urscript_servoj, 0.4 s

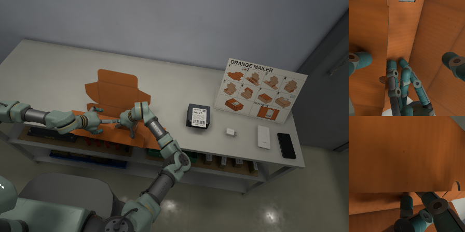R joints 58 27 -56 88 -130 90 118, 555 -43 818, 10 54 -83, 8 83 55, 28, tips 0 34 130, 13 13 155, -13 7 155. L joints 83 29 -95 120 -161 82 109, 526 16 883, 57 -32 -76, 74 59 31, 100, tips 0 58 147, 51 -29 146, -50 -29 147. Torso joints 302. Base. Camera 46 -313 1754, 55 0 -84, 13 -99 9
servoj([1.0048, 0.4675, -0.9818, 1.5418, -2.2683, 1.5785, 2.0639]) # right
rq_move(204) # right
set_thumb([0.000, 0.034, 0.130]) # right
set_index([0.013, 0.013, 0.155]) # right
set_middle([-0.013, 0.007, 0.155]) # right
servoj([1.4553, 0.5142, -1.6533, 2.1012, -2.8027, 1.4286, 1.9005]) # left
rq_move(76) # left
set_thumb([0.000, 0.058, 0.147]) # left
set_index([0.051, -0.029, 0.146]) # left
set_middle([-0.050, -0.029, 0.147]) # left
set_torso([0.302])
set_base([0.000, 0.000, 0.0000])

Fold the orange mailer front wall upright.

servoj([0.9961, 0.4605, -1.0009, 1.5208, -2.2655, 1.5933, 2.0585]) # right
rq_move(200) # right
set_middle([0.001, -0.017, 0.144]) # right
servoj([1.4902, 0.5159, -1.6262, 2.1631, -2.7162, 1.4728, 1.8828]) # left
rq_move(37) # left
set_thumb([0.000, 0.063, 0.147]) # left
set_index([0.078, -0.028, 0.142]) # left
set_middle([-0.055, -0.032, 0.147]) # left
set_base([0.000, 0.000, -0.0001])
